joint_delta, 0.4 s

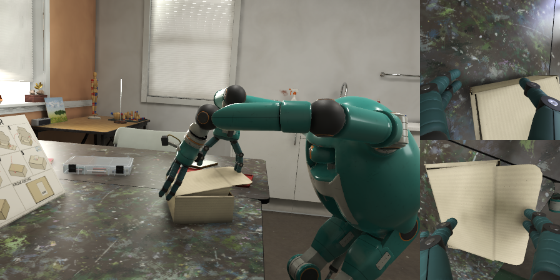R joints 121 45 -70 97 88 -95 -98, 527 -24 889, 15 -2 -99, -99 5 -15, 118, tips 0 -68 146, 12 67 146, -12 67 147. L joints 121 51 -87 68 -79 55 -60, 720 77 860, 36 -34 -87, -27 -93 25, 104, tips 0 61 145, 12 -59 146, -12 -59 146. Torso joints 344. Base. Camera 936 1063 1144, -32 -94 -15, -95 31 6

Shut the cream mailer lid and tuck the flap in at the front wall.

R452494481516458536506501i500501500m500501500 L507401503407494512509499t500500500i500500500m500500500 B500500500
